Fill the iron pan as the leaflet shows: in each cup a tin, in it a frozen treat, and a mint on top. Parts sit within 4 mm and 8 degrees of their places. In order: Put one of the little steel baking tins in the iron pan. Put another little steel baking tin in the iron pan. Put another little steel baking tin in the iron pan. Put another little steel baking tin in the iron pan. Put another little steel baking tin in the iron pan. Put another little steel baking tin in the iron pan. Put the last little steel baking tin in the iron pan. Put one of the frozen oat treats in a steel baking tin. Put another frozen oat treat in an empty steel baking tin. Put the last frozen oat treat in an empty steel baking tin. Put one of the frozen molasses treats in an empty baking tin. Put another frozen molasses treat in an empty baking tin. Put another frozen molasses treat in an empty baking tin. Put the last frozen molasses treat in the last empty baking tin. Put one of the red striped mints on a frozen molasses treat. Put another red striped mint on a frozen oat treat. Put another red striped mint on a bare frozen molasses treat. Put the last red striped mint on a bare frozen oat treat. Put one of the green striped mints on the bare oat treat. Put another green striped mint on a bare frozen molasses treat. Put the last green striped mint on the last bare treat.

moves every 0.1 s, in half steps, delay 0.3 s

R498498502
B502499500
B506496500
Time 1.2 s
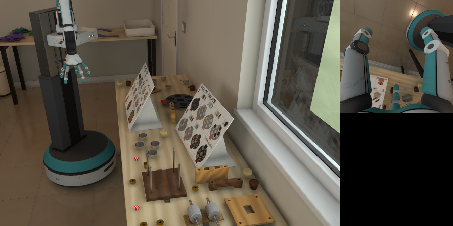C527 R353682726500600500543500590158t500410647i585472647m553573647r447573647l415472647e332538785

B512492500
B518488500
B524483500
B530479500
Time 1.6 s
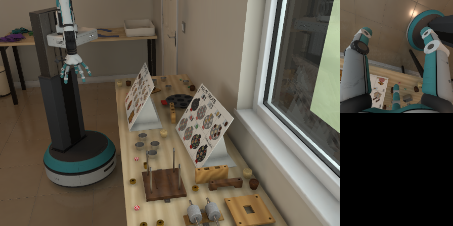C527 R353681725500600500543500590158t500410647i585472647m553573647r447573647l415472647e333538784

B535476500
B539474500
B543471500
B547468500
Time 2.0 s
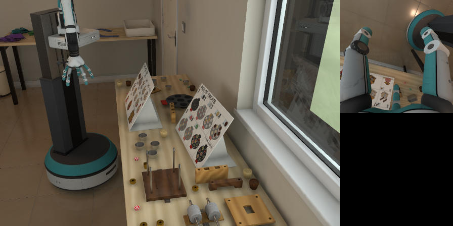C527 R360682713500600500543500590158t500410647i585472647m553573647r447573647l415472647e339538773

B551466501
B553464501
B555463500
B556462500
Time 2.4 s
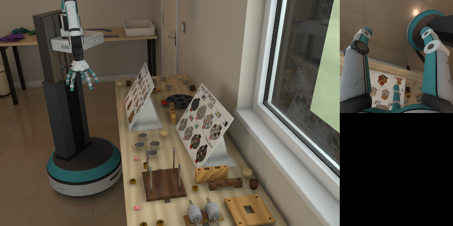C527 R372682694500600500543500590158t500410647i585472647m553573647r447573647l415472647e350538755

B556461500
B556461500
B556462500
B554464500
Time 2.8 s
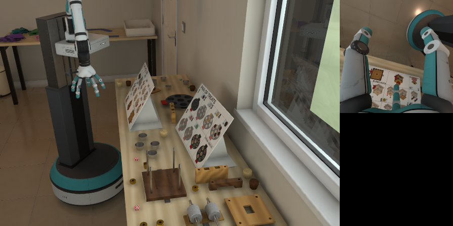C527 R387682669500600500542500591158t500410647i585472647m553573647r447573647l415472647e365538731

B552465500
B549467500
B546469500
R498498502 B542472500
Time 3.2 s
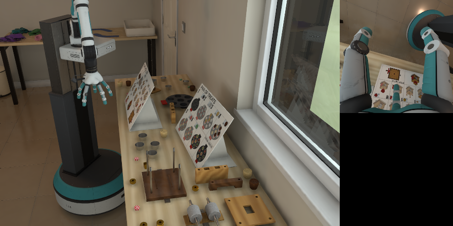C527 R401682644500600500542500591158t500410647i585472647m553573647r447573647l415472647e379538706

B537475501
B532478501
B527481500
B522485500
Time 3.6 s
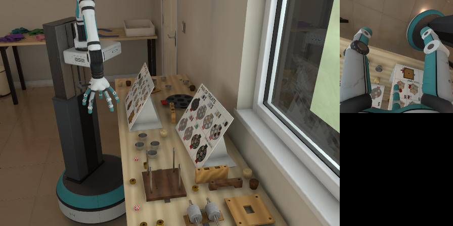C527 R413682624500600500542500591158t500410647i585472647m553573647r447573647l415472647e391538685

B515489500
B509494500
hold
hold
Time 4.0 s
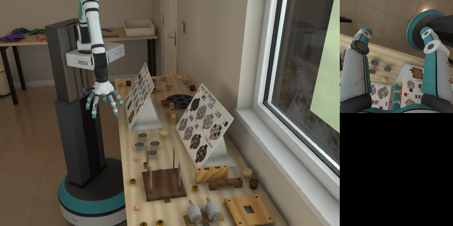C527 R420682613500600500542500591158t500410647i585472647m553573647r447573647l415472647e399538673

hold
hold
hold
R510504498500504500500t500502500i498501500m499498500r501498500l502501500
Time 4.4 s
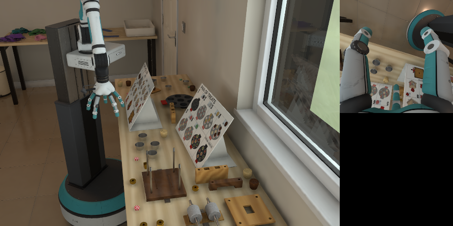C527 R420682612500600500542500591158t500410647i585472647m553573647r447573647l415472647e400538671

R523512494500510500500t500505500i495502500m497496500r503496500l505502500
R542522488500520500500t500508500i492503500m495493500r505493500l508503500
R558528483500528500500t500510500i491503500m494492500r506492500l509503500
R565532480500534500500t500510500i490503500m494492500r506492500l510503500
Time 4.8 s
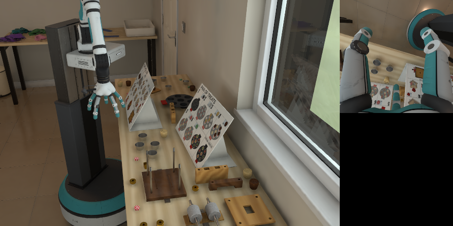C527 R422683611500600500544500590158t500411647i584473647m552571647r448571647l416473647e401539670

R565534480500536498500t500507500i490503500m494492500r506492500l510503500
R563536480498538498500t500506500i490503500m494491500r506491500l510503500
R563536480498538498500t500505500i490503500m494491500r506491500l510503500
R561540480500536498500t500506500i490503500m494491500r506491500l510503500
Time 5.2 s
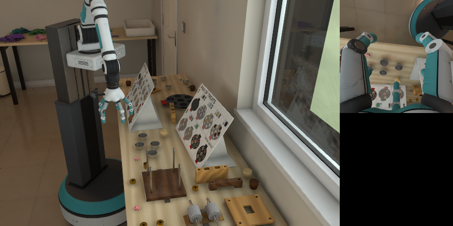C527 R435689607499600501562500578136t500424647i572477647m545562647r455562647l428477647e408545665

R562544482500536500500t500507500i490503500m493491500r507491500l510503500
R560550483500534500500t500508500i489503500m493491500r507491500l511503500
R554552486498530498500t500508500i489504500m493491500r507491500l511504500
R537544491498518498500t500509500i489504500m493491500r507491500l511504500
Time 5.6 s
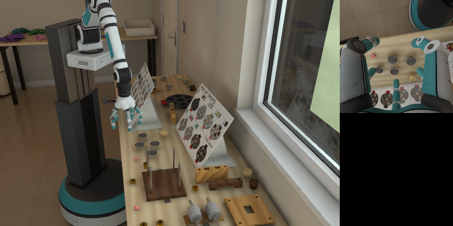C527 R448698603500600501581500558114t500431647i560480647m537551647r463551647l440480647e416554659

R520530496t500509500i489504500m493491500r507491500l511504500
R508514499t500509500i489504500m493491500r507491500l511504500
Rt500509500i495502500m497495500r503495500l505502500
Rt500510500i495502500m497495500r503495500l505502500
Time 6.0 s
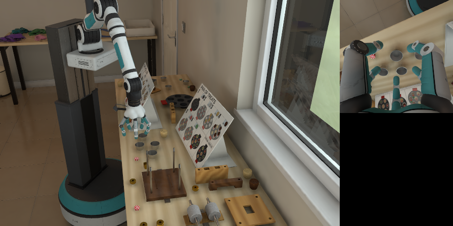C527 R458708600499600500591500543089t500442647i547485647m529540647r471540647l453485647e424565654

Rt500510500i496501500l504501500
Rt500506500
Rt500506500
R498496502t500504498i495501498m497496498r503496498l505501498
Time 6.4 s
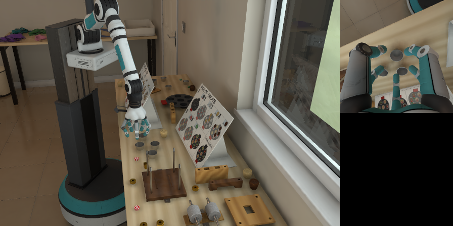C527 R459709600500600500590500543069t500454647i539488647m524533647r476533647l461488647e425567653

R496496503t500503500i500500499m499500500r501500500l500500499
Rt500501500i501500500l499500500
hold
R498498502
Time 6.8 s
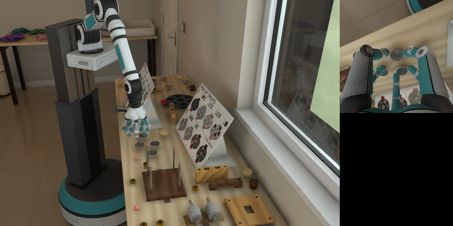C527 R459709600500600500590500543059t500461646i535489646m522530646r478530646l465489646e425567653

Rm501500500r499500500
R498504502t500501500i499500500m499498500r501498500l501500500
R498514502t500505499i494502498m496494498r504494498l506502498
R500530502t500501500i499500500m499499500r501499500l501500500
R500544502t500501500
R500548502i501499501l499499501
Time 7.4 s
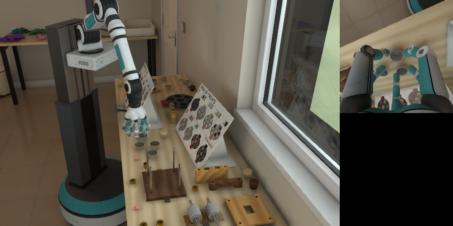C527 R459709600500600500590500543060t500462647i536488647m522531647r478531647l464488647e425567653

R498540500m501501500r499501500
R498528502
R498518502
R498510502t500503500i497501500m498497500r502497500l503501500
